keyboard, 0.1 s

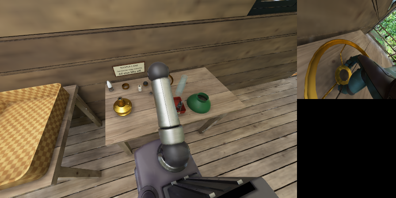R 137 699 739, 0 100 0, 84 0 54, 58, tips 15 8 124, 24 81 125, 6 81 125, -10 42 56, -22 41 51. Base. Head -17 52. Camera 729, 0 79 61, 100 0 0

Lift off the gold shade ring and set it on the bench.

> f2 x15
